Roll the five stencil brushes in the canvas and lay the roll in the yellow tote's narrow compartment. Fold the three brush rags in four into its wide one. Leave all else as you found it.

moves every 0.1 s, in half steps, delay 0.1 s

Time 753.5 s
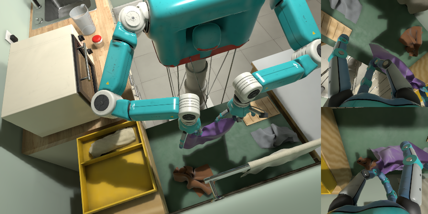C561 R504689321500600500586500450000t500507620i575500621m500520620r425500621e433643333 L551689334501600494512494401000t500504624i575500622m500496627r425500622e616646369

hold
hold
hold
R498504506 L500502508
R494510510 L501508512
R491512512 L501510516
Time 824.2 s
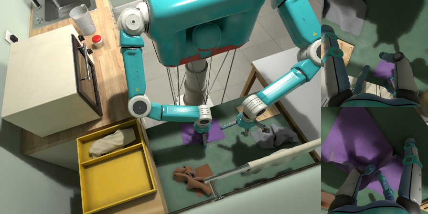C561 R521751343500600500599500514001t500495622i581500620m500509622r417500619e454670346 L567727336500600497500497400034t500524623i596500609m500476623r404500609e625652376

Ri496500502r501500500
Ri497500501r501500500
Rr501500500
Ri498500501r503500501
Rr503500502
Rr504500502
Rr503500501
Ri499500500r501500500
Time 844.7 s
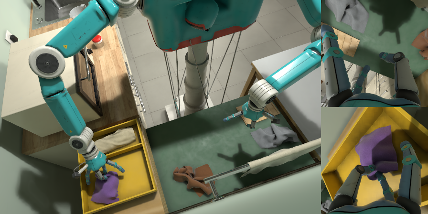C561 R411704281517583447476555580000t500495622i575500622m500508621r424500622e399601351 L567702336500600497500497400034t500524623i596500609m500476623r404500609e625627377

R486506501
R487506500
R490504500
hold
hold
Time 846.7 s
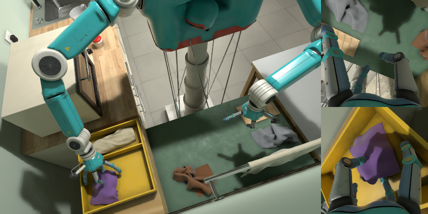C561 R409706281517583447476555580038t500467623i575500622m500518623r424500622e399602351 L567702336500600497500497400034t500524623i596500609m500476623r404500609e625627377

R495490514
R497490515
R497486515
R499482516
R498478517
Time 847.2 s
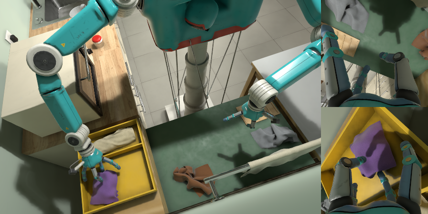C561 R408703285516583447476555580038t500467623i575500622m500518623r424500622e396599355 L567702336500600497500497400034t500524623i596500609m500476623r404500609e625627377

R498476517
R499470518
R505466519
R507462520
R512458516
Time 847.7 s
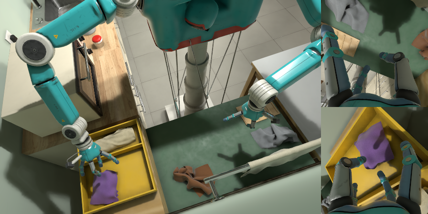C561 R409694290516583447476555580038t500467623i575500622m500518623r424500622e392592359 L567702336500600497500497400034t500524623i596500609m500476623r404500609e625627377

R516458508503504500500
R518458501506510501500e506460495
R521460494506512501500e511464489
R520464493506510501500e515464486
R520462487506510501500
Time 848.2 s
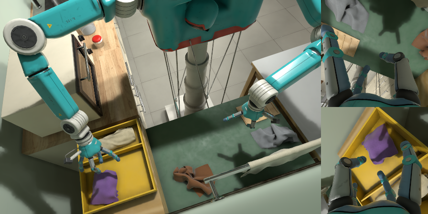C561 R413685289512585449482552583038t500467623i575500622m500518623r424500622e394581358 L567702336500600497500497400034t500524623i596500609m500476623r404500609e625627377

R517466487505508504500
R511478491504504502500
hold
hold
hold
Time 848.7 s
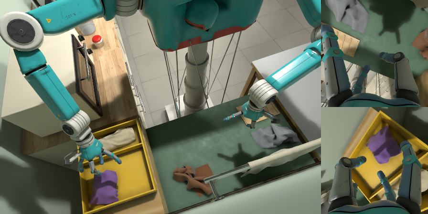C561 R416680287509587452485549586038t500467623i575500622m500518623r424500622e397576355 L567702336500600497500497400034t500524623i596500609m500476623r404500609e625627377

hold
L501502502
R500496500e493508508 L501508502e500510500
Re493510510 L498514501e500520500
Re497508510 L498520501e500526500
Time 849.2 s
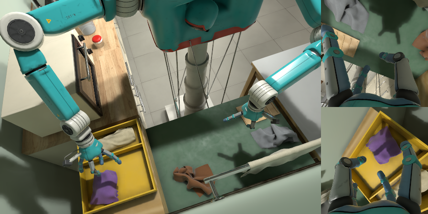C561 R416680287509587452485549586038t500467623i575500622m500518623r424500622e396578356 L567705336500600497500497400034t500524623i596500609m500476623r404500609e625630377

Re497506510 L500526503e500530500
Re497510512 L501530502e500534500
Re497512515 L500532500e500538500
Re496516518 L498534501e500540500
Re493520520 L500536503e500542500
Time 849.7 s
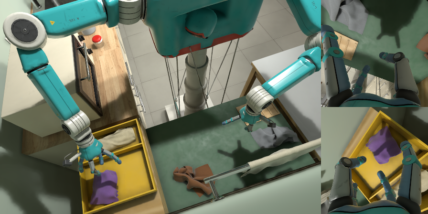C561 R416680287509587452485549586038t500467623i575500622m500518623r424500622e395581360 L567715336500600497500497400034t500524623i596500609m500476623r404500609e625639377

Re490524523 L501536502e500540500
R498496501498500501500e490526523 L500536500e500538500
Re491526522 L498532501e499536498
R500498503e492524519 L500528503e500532500
Re494522515 L501522502e500528500
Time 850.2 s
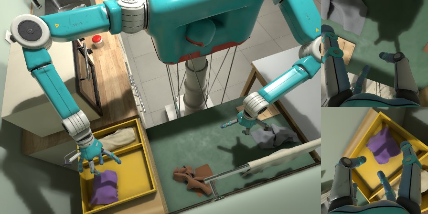C561 R416680287509587451484550585038t500467623i575500622m500518623r424500622e392588366 L567724336500600497500497400034t500524623i596500609m500476623r404500609e625650377

Re496518511 L500518500e498522501
L498512501e497514500
L498504501e497508500
hold
hold
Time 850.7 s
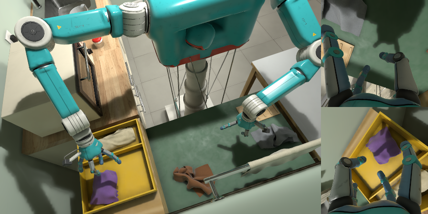C561 R416680287509587451484550585038t500467623i575500622m500518623r424500622e391590368 L567727336500600497500497400034t500524623i596500609m500476623r404500609e625653377

hold
Rt500497501m500504501
Rt500488503i499500501m500519505r501500501
Rt500471503i498500501m500536504r502500501
Rt500466499i497500501m500541501r503500501
Rt500472497i498500501m500538496
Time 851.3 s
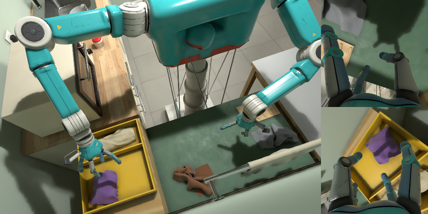C561 R416680287509587451484550585091t500442627i574500622m500547628r426500622e391590368 L567727336500600497500497400034t500524623i596500609m500476623r404500609e625653377

Rm500526495
hold
hold
R499500498503508498500t500501500i498500500m500500499r503500500
R499500496505518496500t500513499i489500500m500491499r511500500e503506490
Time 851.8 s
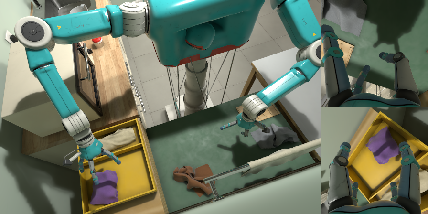C561 R416681287508587452487549586126t500427623i573500623m500572623r428500623e392590367 L567727336500600497500497400034t500524623i596500609m500476623r404500609e625653377

R500500493506520495500t500512500i488500500m500489500r513500500
R500502493506520495500t500511500i489500500m500489500r512500500e505510486
R500502493506522495500t500507500i489500500m500489500r512500500
R500504493506524495500t500506500i489500500m500489500r512500500e505510486
R500502490506526495500t500505500i489500500m500489500r512500500
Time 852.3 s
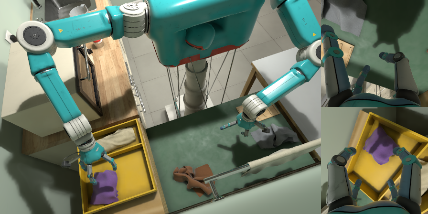C561 R416682284503590456508544590099t500443624i555500623m500555624r446500623e393593364 L567727336500600497500497400034t500524623i596500609m500476623r404500609e625653377

R498506491508526494500t500505500i489500500m500489500r512500500e505512486
R500506490508528491500t500506500i488500500m500489500r512500500
R498508491510530493500t500508500i488500500m500489500r512500500
R500508490510532493500t500509500i488500500m500488500r512500500
R500510490510532493500t500509500i488500500m500488500r512500500
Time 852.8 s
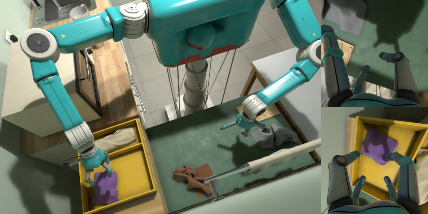C561 R415685282497593464536535587074t500453624i539500623m500540624r463500623e396595358 L567727336500600497500497400034t500524623i596500609m500476623r404500609e625653377

R499512488510534493500t500509500i488500500m500488500r512500500
R497514490510536493500t500512500i487500500m500487500r512500500
R499514488510534493500t500512500i489500500m500488500r505500500
R499514488511534491500t500513500i494500500m500494500r505500500
R499514488511534491500t500511499i498500499m500497499r501500499
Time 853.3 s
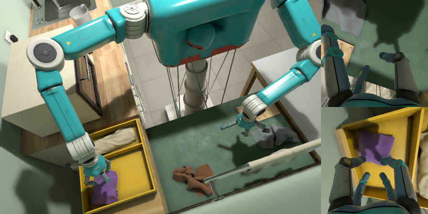C561 R415689278494597475565523573041t500469624i524500624m500524624r476500623e401598351 L567727336500600497500497400034t500524623i596500609m500476623r404500609e625653377

R498514491510532493500t500504499i493500498m500493498r509500498e524510472
R498514491508530494500t500504500i498500500m500498500r502500500
R500514490508528494500t500502499i497500499m500496499r502500499
R498516491508526494500t500506498i493500497m500493497r505500498
R497518492506524495500t500501500i499500500m500499500r500500501
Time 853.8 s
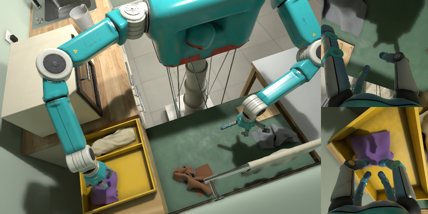C561 R415694276495599485584513553028t500477622i519500622m500519622r480500622e407602344 L567727336500600497500497400034t500524623i596500609m500476623r404500609e625653377

R500518493506522495500t500503500i496500499m500496499r505500499
R501516494506520495500t500500501i505500502m500505502r496500502
R498514494506520495500
R496514495505518496500
R499516496505516496500
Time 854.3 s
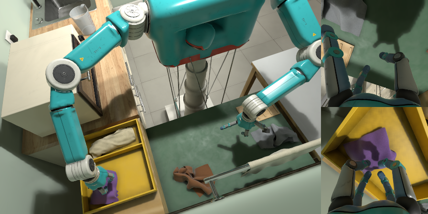C561 R414699274497600492593506536028t500479623i521500623m500521623r479500623e410608340 L567727336500600497500497400034t500524623i596500609m500476623r404500609e625653377

R499512496505516496500
R499506498503510498500
hold
hold
R500504503
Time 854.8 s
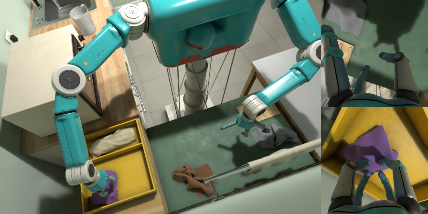C561 R414702273498600494596503529029t500479623i522500623m500521623r479500623e412611338 L567727336500600497500497400034t500524623i596500609m500476623r404500609e625653377

R498512501
R499516498
R499514498
hold
R500500503
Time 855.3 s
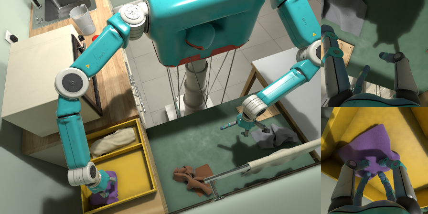C561 R414705273498600494596503529029t500479623i522500623m500521623r479500623e413614338 L567727336500600497500497400034t500524623i596500609m500476623r404500609e625653377

hold
hold
R500502503t500491500i509500500m500509500r491500500
R501504502t500483500i517500500m500517500r483500500
R501506502t500476500i526500500m500524500r476500500
R501506502t500480500i526500500r480500500
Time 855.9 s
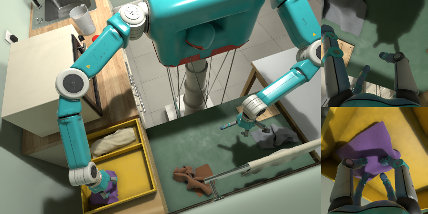C561 R414707273498600494596504529064t500460623i537500623m500538624r462500624e413615338 L567727336500600497500497400034t500524623i596500609m500476623r404500609e625653377

R501506502t500488500i523500499
R500504503i517500498
R500502503t500499500i511500498
R500502503
R501502502i503500500m500501500
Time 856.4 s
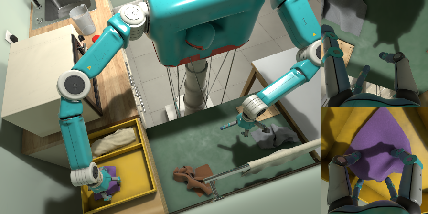C561 R415708273498600494596504529080t500453623i555500621m500546623r453500623e414616337 L567727336500600497500497400034t500524623i596500609m500476623r404500609e625653377

R502502503i500500501
Ri498500501
Rt500501500i496500501
Ri498500501m500498500r502500500
Rt500505500i491500501m500492499r507500499
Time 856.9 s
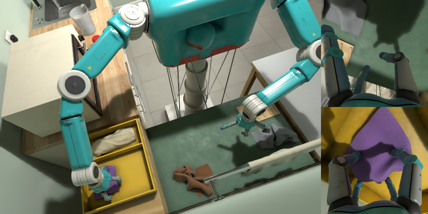C561 R415708273498600495596504529080t500453623i554500622m500546623r453500623e414616337 L567727336500600497500497400034t500524623i596500609m500476623r404500609e625653377

Rt500507500i487500501m500489499r511500499
Ri488500501m500491499r509500499
Rt500505500
Rt500504500i492500500
hold
Ri494500500m500500501
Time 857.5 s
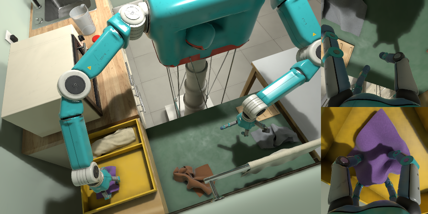C561 R415708273498600495596504529061t500461623i547500623m500536622r463500622e414616337 L567727336500600497500497400034t500524623i596500609m500476623r404500609e625653377

Rr500500501
hold
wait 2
R502494499
R502486499e500484500
R501480502
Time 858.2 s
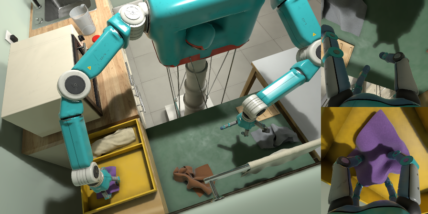C561 R415708273498600495596504529061t500462623i545500623m500536623r463500623e414615337 L567727336500600497500497400034t500524623i596500609m500476623r404500609e625653377

R501474502
R501470504t500501500
R504462505496500501500
R506460508491502502500t500492500i504500500m500509500r491500500
R509458511490502503500t500491500i505500500m500510500r490500500
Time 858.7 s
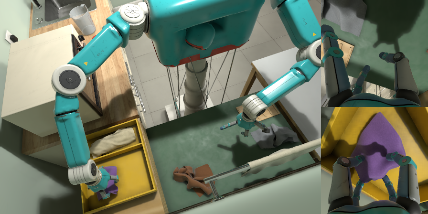C561 R416700273497600492596505529060t500463623i542500623m500536623r463500623e411607340 L567727336500600497500497400034t500524623i596500609m500476623r404500609e625653377

R509458515487502503500
R512460519488502501500t500496500m500505500
R513462517491502502500i501500500
R512468516491502502500e491468517
R507480510
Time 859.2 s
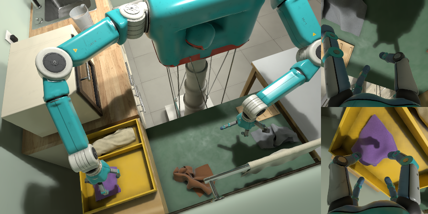C561 R419690277495598482596510526079t500454623i547500623m500546623r454500623e406597346 L567727336500600497500497400034t500524623i596500609m500476623r404500609e625653377

hold
hold
hold
R502496503497508500500t500504500i496500500m500496500r504500500
R504496502497518500500t500505500i495500500m500495500r505500500e495506504
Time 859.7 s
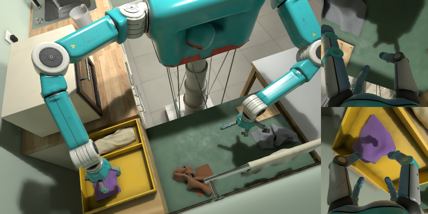C561 R420689278494598480597510523079t500454623i546500623m500546623r454500623e406596347 L567727336500600497500497400034t500524623i596500609m500476623r404500609e625653377

R504498502497520500500t500505500i495500500
R502500503496520498500t500505500i495500500m500495500r505500500
R504498502494522499500t500505500i495500500m500495500r505500500
R504498502494522499500t500505500i495500500m500495500r505500500
R506498501496522498500i495500499m500495499r505500499
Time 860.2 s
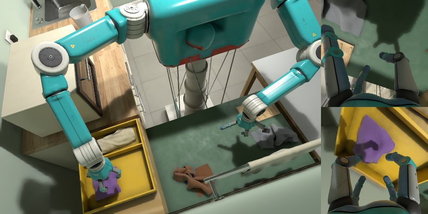C561 R421689278491597478599510504065t500461623i540500623m500539623r460500623e405596347 L567727336500600497500497400034t500524623i596500609m500476623r404500609e625653377

R504498502496524498500i498500500m500498500r502500500
R505500504494526499500
R505500504494526499500
R504498502494526499500
R504498502494528499500e500508497
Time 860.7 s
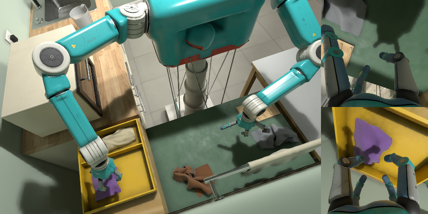C561 R422689278486596476598509480060t500463623i537500623m500537623r463500623e407596346 L567727336500600497500497400034t500524623i596500609m500476623r404500609e625653377

R506500501494530499500
R504500502494532499500
R507500502494532499500
R504500502493532498500
R504500502493534498500
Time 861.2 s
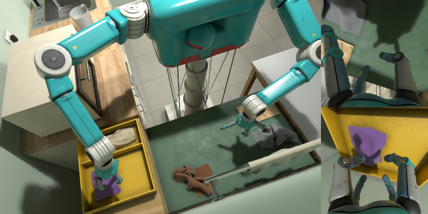C561 R423690278479595475586506449060t500464623i537500623m500537623r463500623e408597344 L567727336500600497500497400034t500524623i596500609m500476623r404500609e625653377

R504502502494536499500
R506502501493536500500
R506500501492536499500
R504500502490536497500
R504502502490536497500
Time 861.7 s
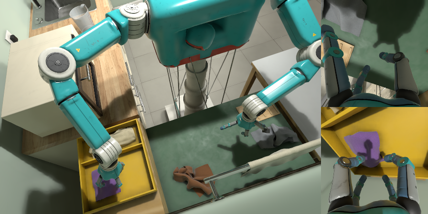C561 R424691278472593477566501425060t500464623i537500623m500537623r463500623e411598341 L567727336500600497500497400034t500524623i596500609m500476623r404500609e625653377

R504502502487534500500e514498489
R506500501483532501500
R507500502483532501500
R502504503484532499500
R503502500484532499500
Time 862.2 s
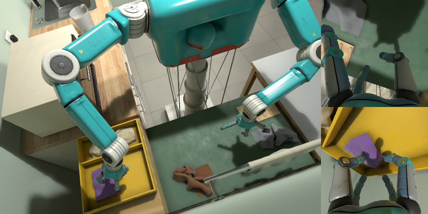C561 R426692278465590474539489409060t500464623i537500623m500537623r463500623e414599339 L567727336500600497500497400034t500524623i596500609m500476623r404500609e625653377

R504502502484530499500
R504502502486530501500
R504502502486530501500
R503502500486528501500
R501504502486526501500
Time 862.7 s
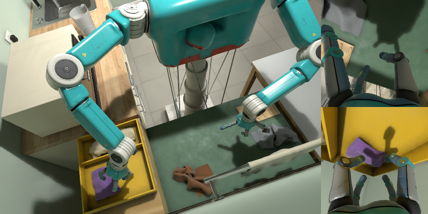C561 R426693277456586473511475404060t500464623i537500623m500537623r463500623e417601337 L567727336500600497500497400034t500524623i596500609m500476623r404500609e625653377

R501502502487524500500e515502491
R504502502487524500500
R503500500487522500500
R501502502488522501500
R501502502490520500500
